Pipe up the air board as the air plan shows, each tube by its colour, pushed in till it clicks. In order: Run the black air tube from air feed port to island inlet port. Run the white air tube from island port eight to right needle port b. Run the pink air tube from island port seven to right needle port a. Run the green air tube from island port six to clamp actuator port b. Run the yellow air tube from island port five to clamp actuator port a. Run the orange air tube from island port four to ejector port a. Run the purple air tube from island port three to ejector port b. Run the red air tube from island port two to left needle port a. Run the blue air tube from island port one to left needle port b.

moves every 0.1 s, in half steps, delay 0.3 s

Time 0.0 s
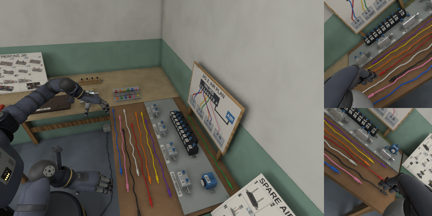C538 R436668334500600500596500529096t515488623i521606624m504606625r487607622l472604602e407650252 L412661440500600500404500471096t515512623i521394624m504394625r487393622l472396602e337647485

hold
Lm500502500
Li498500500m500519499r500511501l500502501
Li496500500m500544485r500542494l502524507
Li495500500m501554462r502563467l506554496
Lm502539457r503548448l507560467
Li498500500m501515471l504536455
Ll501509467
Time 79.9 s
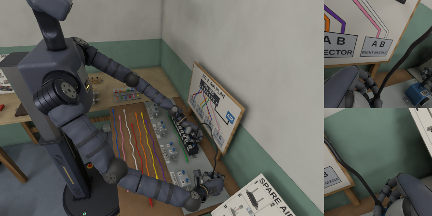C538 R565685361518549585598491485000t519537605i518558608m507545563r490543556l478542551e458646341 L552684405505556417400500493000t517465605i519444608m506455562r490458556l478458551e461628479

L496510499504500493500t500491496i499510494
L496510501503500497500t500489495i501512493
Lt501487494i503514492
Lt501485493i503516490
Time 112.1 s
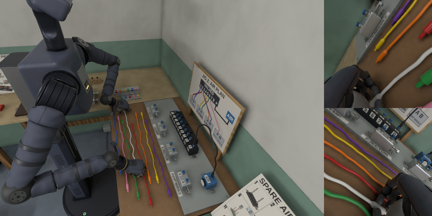C538 R474708374505600502596495527001t517534607i518556609m506544569r490540561l479540556e381646324 L439708497493594534406506465001t518466606i518443608m507457568r490460560l479460554e419631546

R492498498i500494497m500500497l500500498 Li500502499
Rm500501498r499501498l500501498 L500500500
R500500500
Rr500502499
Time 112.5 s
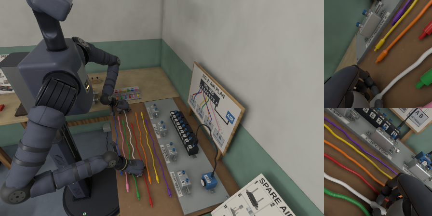C538 R473708374505600502596495527001t518534607i519555608m506544565r491541558l479540553e381646324 L439708497493594534406506465001t518466606i518443608m507456567r490459560l478459554e419631546

Rt501505498i501495497
R500502500m500500501r500501501l500500501
R500504500t501504498i501496498m500500502r500500502l500500502
Rt500504498m500500503r500499502
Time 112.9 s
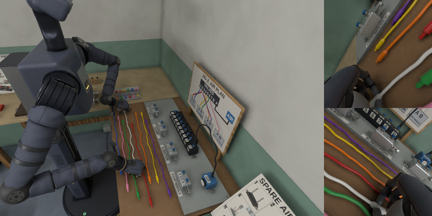C538 R472708374505600502596495527001t517534607i518555609m506545563r490542556l478541551e380646324 L439708497493594534406506465001t518466606i518443608m507456568r490459560l478459554e419631546

Rt500503498m500500503r500499502l501499502
Rm500499503r500499502l501499502
Rt500503499
Ri500497498m500500502r500500502l500500501
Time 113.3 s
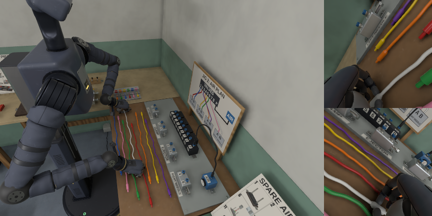C538 R472708374505600502596494527001t518534607i519555609m506544565r490542558l478541553e380646324 L439708497493594534406506465001t518466606i518443608m507456568r490459560l478459554e419631546

Rl500500501
R500500500t500504498i500496498 L502496501
R500482500t500506497i501494497m500500499r500500499l500500499 L502478501
R506460500t501506497m500500497r499500497l500501498 L506458500
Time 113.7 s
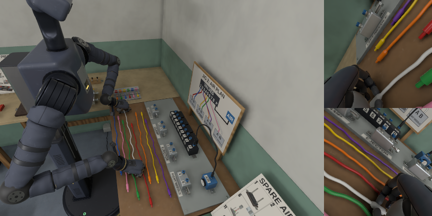C538 R472708374505600502596495527001t517534607i518556609m506544568r490541561l479540555e380646324 L439708497493594534406506465001t518466606i518443608m507456568r490459560l478459554e419632546

R529446502501500496500 L525444499502500499500e514476508
R553446502502500494500m500500497r500501497l500501498 L547440496503502497500e526472505
R579464501502500492500 L568452495503506490500e529474502
R596482499503500488500m500501498r500501498l500501498 L578468496503508488500e530478498
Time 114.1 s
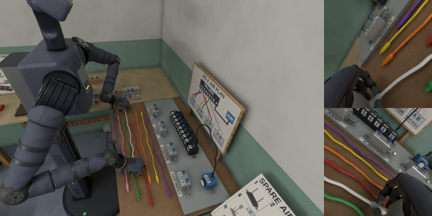C538 R474702374505600502596494527001t517534607i519556609m506544567r490541559l478541554e381645322 L440702497493594534406506466001t518466606i518443608m507456568r490459560l478459554e419630547

R601494501504500486500 L582476495504508486500e531482492
R599498502504500486500 L580482495504506486500e530486489
R593504502503500488500 L582492497504506486500e528488489
R586512503503500490500 L579504499503504490500e526492486
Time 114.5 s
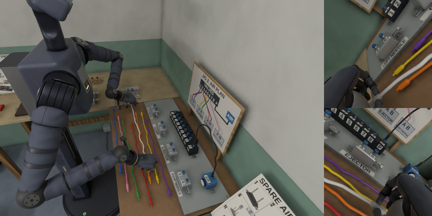C538 R491696375513599504596487526001t518534607i519555609m506545564r490543557l478542552e393649321 L455693496501593536406513470001t518466606i518443608m507456568r490459560l478459554e425624547

R566526501502500494500 L562522502502502494500
R543538501501500496500 L541536503t500499500i501503499
R520540503 L520540501i501503498
R507532504 L508534500t500498499i501504498m500500499r500499499l500500499
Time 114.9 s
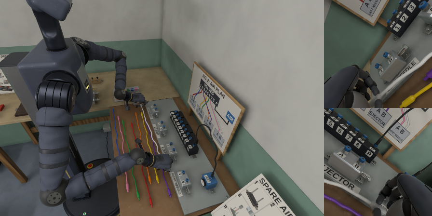C538 R511698375520598506594479526001t518534607i519555609m506545564r490543556l478542551e408654325 L473692496510592538406521473001t518466606i518443608m507456568r490459560l478459554e431622545

R502518501 L503518503i500503498m500500498
L499506502t500499499i500502499m500500499
R500504500 Lm500500501l501500500
Lr500500501l501500501
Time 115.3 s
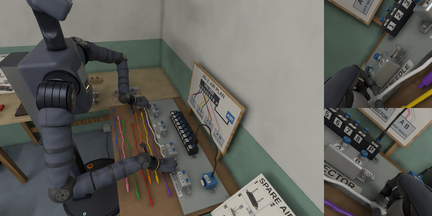C538 R516705376521598506594478526001t518534607i519556609m506545564r490543556l478542551e413656328 L477700496510592539406522474001t518466606i519443608m507456567r490458559l478459554e433625542

hold
hold
R500508500t500504498i501495497
R502512501498502499500t500504499i501496498m500500501r500500501l501499501
R502512501486504496500t500503499m500499502r500499502l501499502
